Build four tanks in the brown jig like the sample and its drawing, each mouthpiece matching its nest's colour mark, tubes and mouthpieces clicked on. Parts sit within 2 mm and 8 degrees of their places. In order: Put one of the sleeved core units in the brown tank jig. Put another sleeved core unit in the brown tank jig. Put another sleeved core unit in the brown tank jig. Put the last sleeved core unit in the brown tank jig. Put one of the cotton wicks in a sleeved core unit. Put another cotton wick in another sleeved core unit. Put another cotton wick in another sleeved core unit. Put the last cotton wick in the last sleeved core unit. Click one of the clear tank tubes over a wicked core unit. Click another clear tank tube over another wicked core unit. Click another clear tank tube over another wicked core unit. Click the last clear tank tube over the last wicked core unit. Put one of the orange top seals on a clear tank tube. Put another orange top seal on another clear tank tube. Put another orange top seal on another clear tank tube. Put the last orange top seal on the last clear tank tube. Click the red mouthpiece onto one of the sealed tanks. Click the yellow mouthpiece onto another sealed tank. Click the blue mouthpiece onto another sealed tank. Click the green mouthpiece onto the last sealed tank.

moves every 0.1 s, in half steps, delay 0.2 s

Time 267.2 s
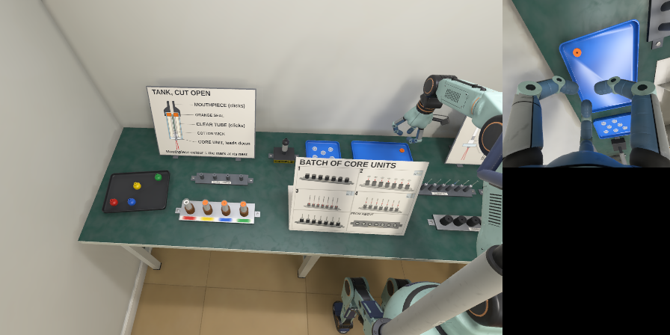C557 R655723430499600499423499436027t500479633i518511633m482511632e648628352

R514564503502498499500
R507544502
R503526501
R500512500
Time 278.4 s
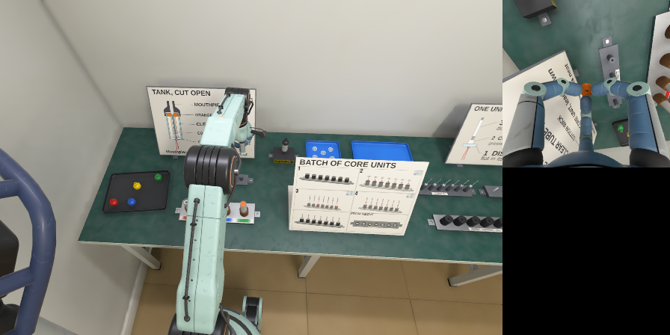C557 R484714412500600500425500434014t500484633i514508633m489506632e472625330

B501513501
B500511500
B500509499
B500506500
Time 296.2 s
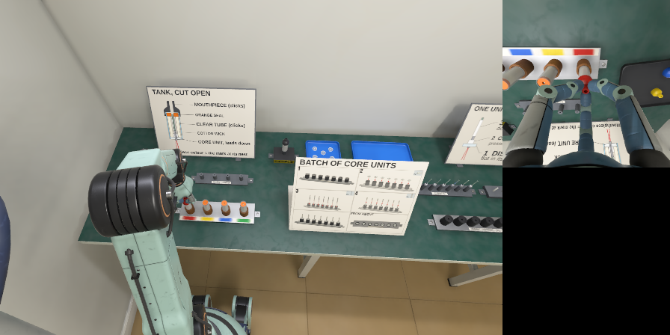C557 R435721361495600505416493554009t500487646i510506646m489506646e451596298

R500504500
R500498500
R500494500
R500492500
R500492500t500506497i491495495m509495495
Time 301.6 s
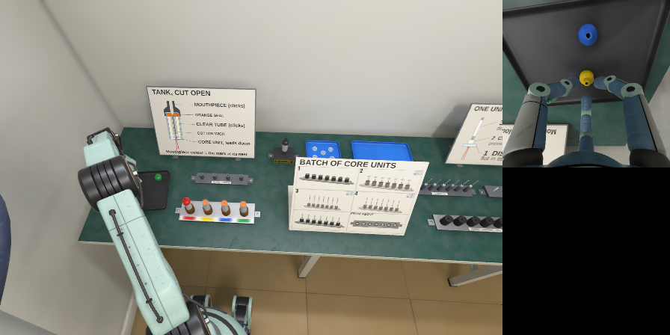C557 R377736389499600500416500555028t500478646i519511646m481511646e418631326

R500516500
R500518500
R500516500
R500512500
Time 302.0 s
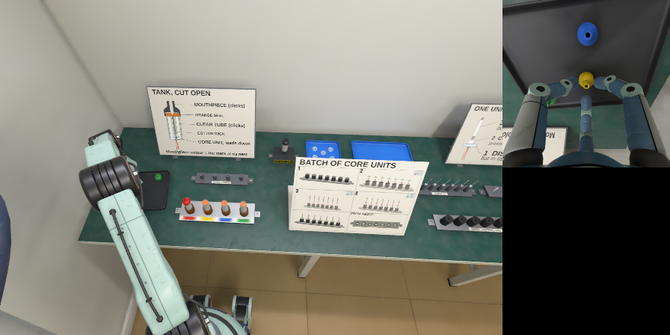C557 R376739389499600500416499555028t500478646i519511646m481511646e418633326

R500506500
R500502500
hold
hold
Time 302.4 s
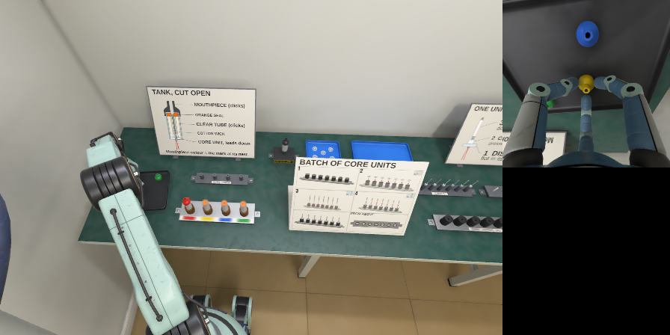C557 R377741389499600500416500555028t500478646i519511646m481511646e418634327

Rt500505500i497498500m504498500
hold
Rt500505500i496498500m504497500
Rt500505500i496498500m504497500
Rt500505500i496498500m504497500
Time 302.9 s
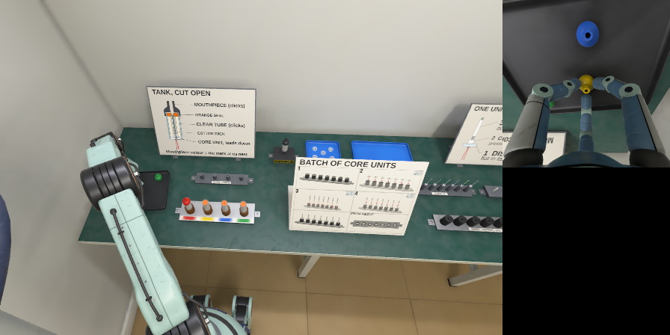C557 R377741389499600500416499555020t500483646i516509646m485509647e418634327

Rt500505500i496498500m504498500
Rt500505500i496498500m505498500
Rt500505500i496498500m505498500
Rt500502499i497498499m503498498
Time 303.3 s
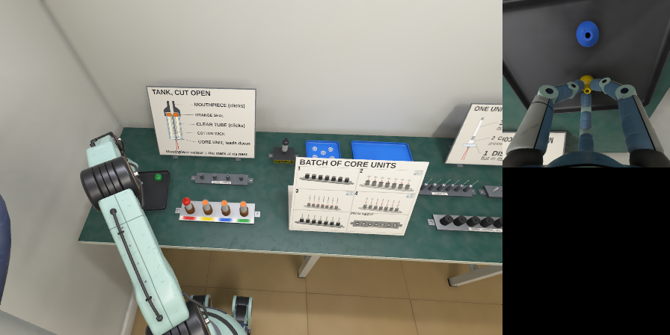C557 R377741389499600500416499555010t500489647i513507647m488507647e418634327

Rt500505497i493496496m507495495
R500494500t500505496
R500480500t500504497i494497496m506496496
R509458496t500503498i496498497m505498497
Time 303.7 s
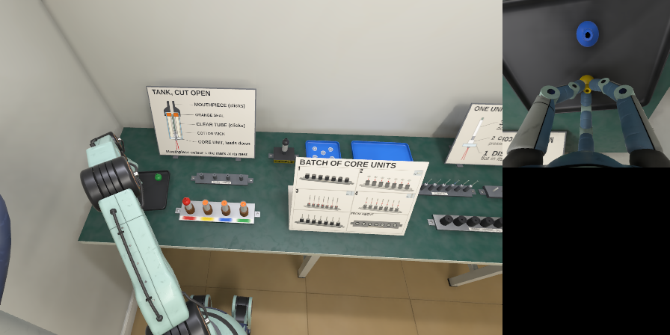C557 R377740389499600500416499555008t500490647i512507647m489506647e418633327

R522440490i496498498
R541432484m504498498
R560434477
R573442472
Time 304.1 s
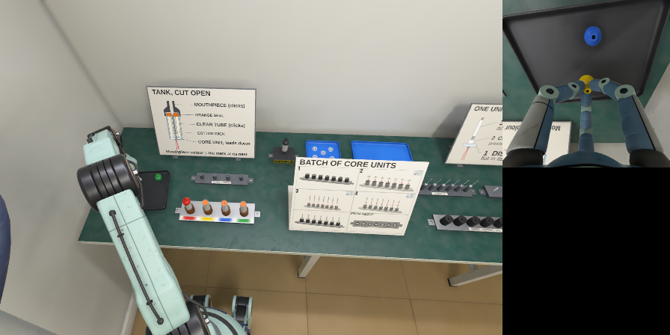C557 R381729387499600500416499555009t500489646i512507646m489506646e422624322

R582452469499500498500i494497497m505497497
R586458467t500504498m506496497
R590464466t500505498i493497497
R592470465
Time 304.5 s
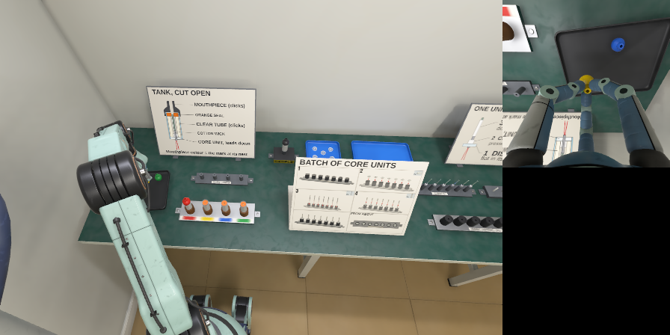C557 R399718381499600501416499555009t500489646i512507646m489506646e434610314

R592474465
R592478465t500504498
R594482465
R592486465
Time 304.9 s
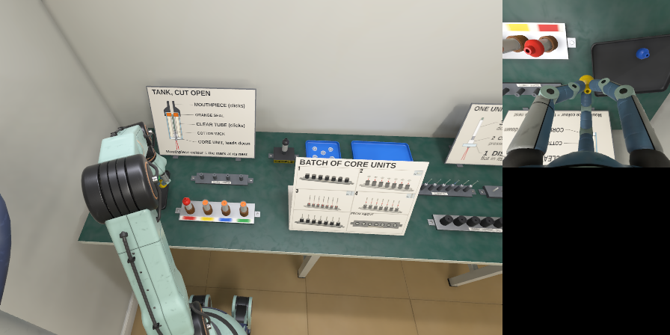C557 R419712373499600501416499555008t500490646i512507646m489506646e444601305

R592492465
R594498465
R594504465
R580514468
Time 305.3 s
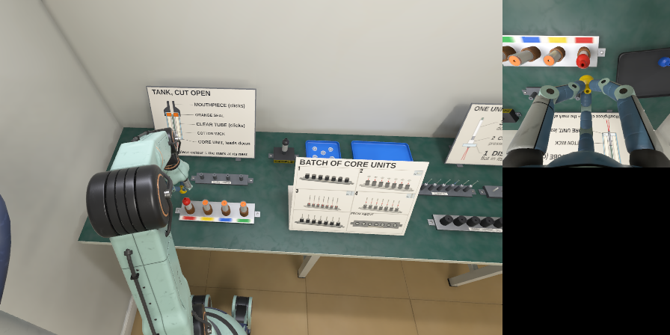C557 R440710365499600501416499555009t500490646i512507646m489506646e452595296

R555524477
R534526487
R516522496t500502499i495498498m504497498
R504516499
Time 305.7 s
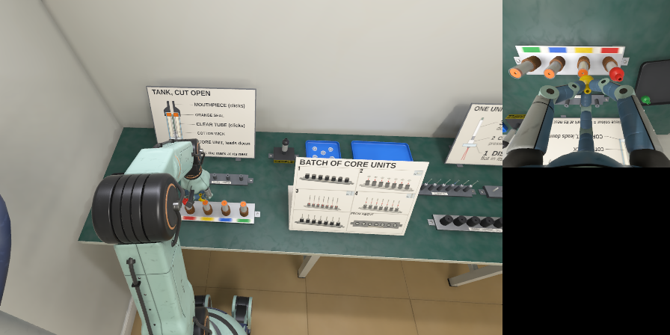C557 R453714360500600501416499555009t500490646i512507646m489506646e456594294

R498510501
Rt500503499
hold
hold
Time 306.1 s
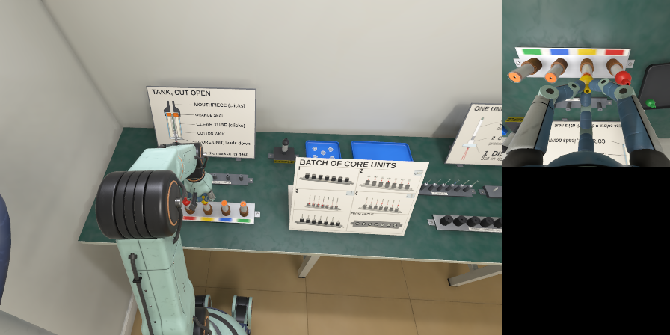C557 R453716360500600500416500555009t500489646i512507646m489506646e456595296

hold
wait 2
R501504497502500506500
R502510495506500511500
R503510497
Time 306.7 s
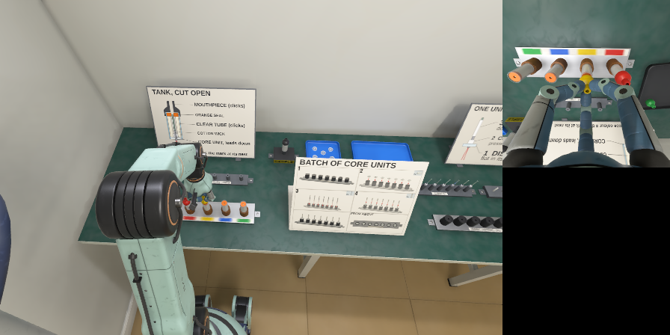C557 R453717360499600501416498555009t500489646i512507646m489506646e456595296

R502510499
R500512500
R500512500
R500510500
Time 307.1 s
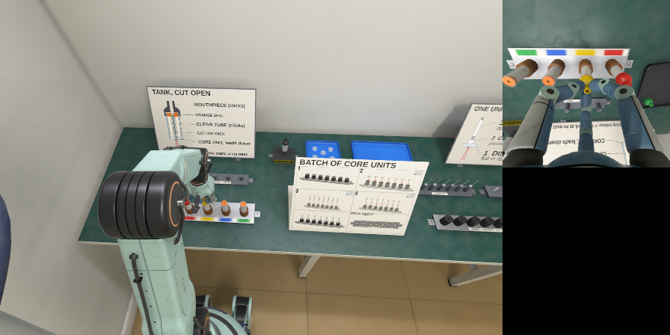C557 R454719360496600503416495554009t500489646i512507646m489506646e456595296

R500508500i496497497m505498498
R500506500
hold
Rt500504498i495497497
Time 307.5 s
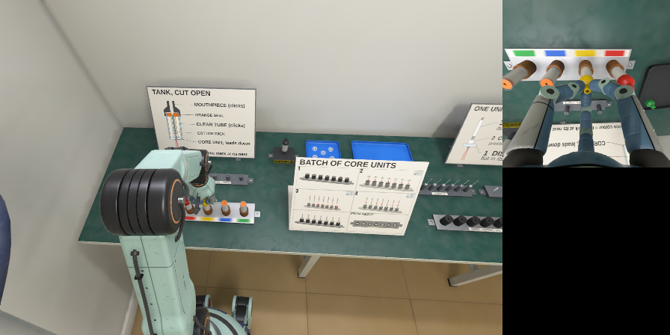C557 R454721360496600503416495554009t500489646i512507646m489506646e456596297

Ri494496497m505497497
Rt500505498i493496497m506497497
hold
Rt500506497i491495496m508496496
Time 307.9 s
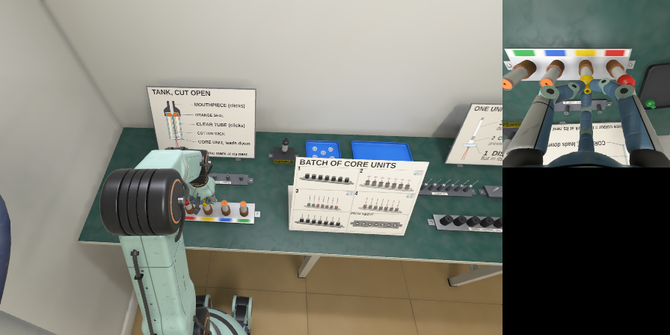C557 R454721360496600503416495555009t500489646i512507646m489506646e456596297

R497506499t500508495i488493493m511494494
R497508499m511493494
R499510498t500508496
R499512498t500506497i492496496m509495495
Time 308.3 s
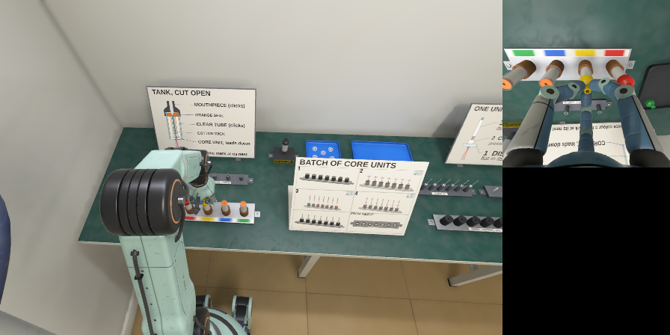C557 R454721360496600504416494554008t500490646i512506646m489506646e456596297

Rt500505498i494497497m507497496
hold
hold
R500512500
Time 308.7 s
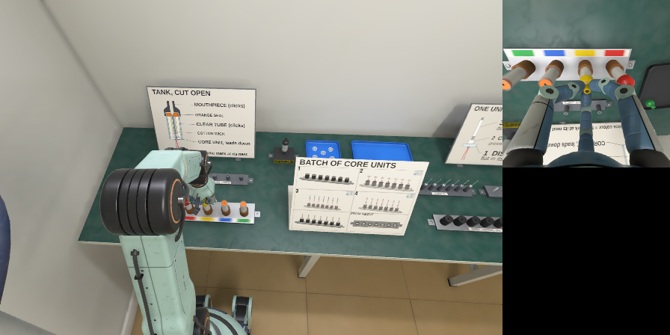C557 R453721360496600504416494554009t500489646i512506646m489506646e456596297

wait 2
R499506498
R499500498
R500496500
R500492500i493496497m507495497
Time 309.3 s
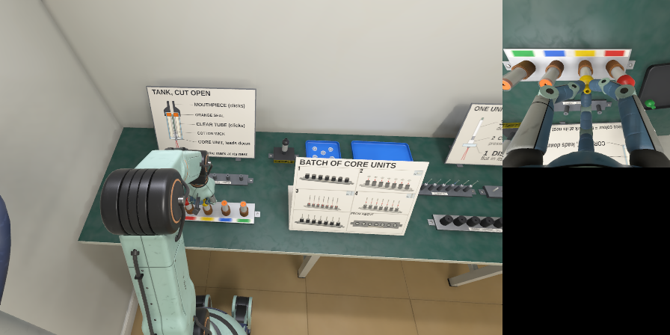C557 R453721360496600503416495555009t500490646i512507646m489506646e456596297

R500490500t500505497i492495496m508494496
R500492500
hold
Ri492496496m508495496
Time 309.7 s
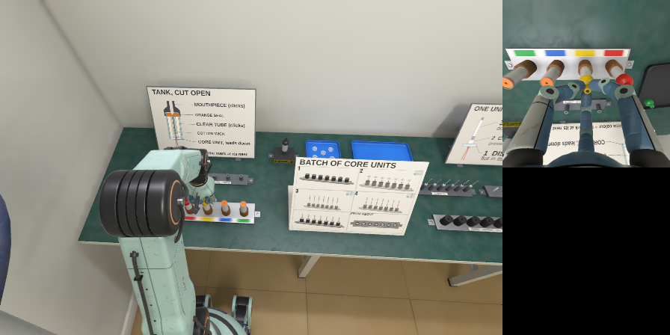C557 R453719360496600503416495555008t500489646i512506646m490506646e456595296

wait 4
R500504500
R500508500
R500510500
R500508500
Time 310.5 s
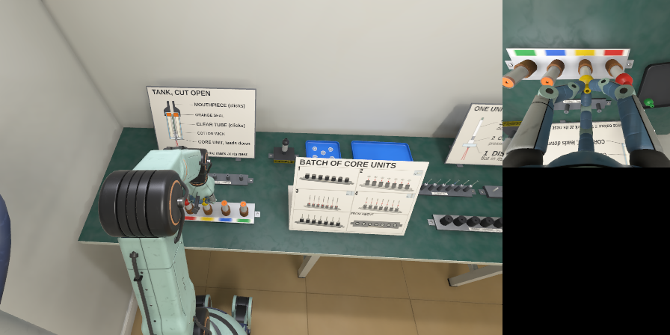C557 R453720360496600503416495554008t500489646i512506646m490506646e456595297

hold
hold
R499502498
hold
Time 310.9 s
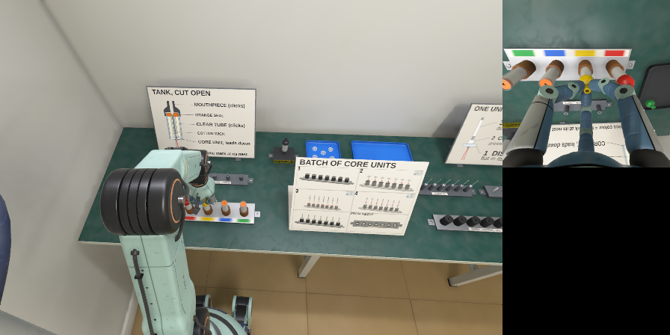C557 R453721360496600503416495555008t500489646i512506646m490506646e456596297

Rt500507497i490495495m510494494
Rt500508496i489494494m511493493
Rt500507497i491495495m509495495
Rt500502499i497499499m503498499
Rt500499500i501501500m499501500
Rt500497500i503502500m497502500
Rt500495500i505503500m495503500
Rt500490500i507505500m492505500
Rt500492500i504503500m494504500
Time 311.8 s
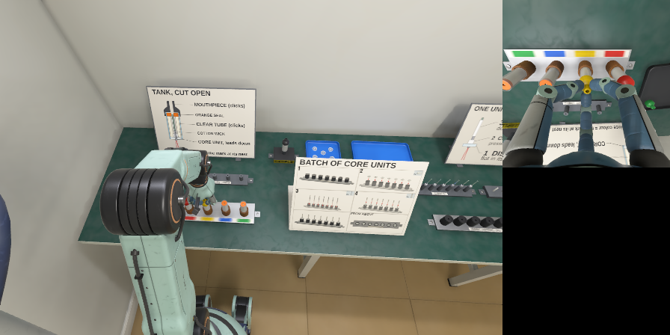C557 R453721359496600503416495555015t500486646i515508646m487507646e456596297

Ri502502501
R500496500m499501501
R500478500
R494460502
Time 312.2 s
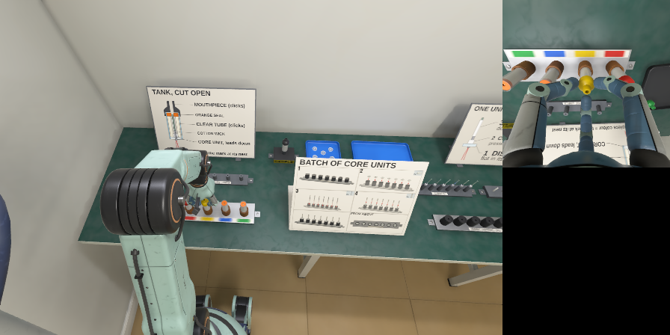C557 R453721359496600503416495555028t500478646i519511647m481511646e456596297

R464456507
R431462511
R409478513499500498500
R399492515
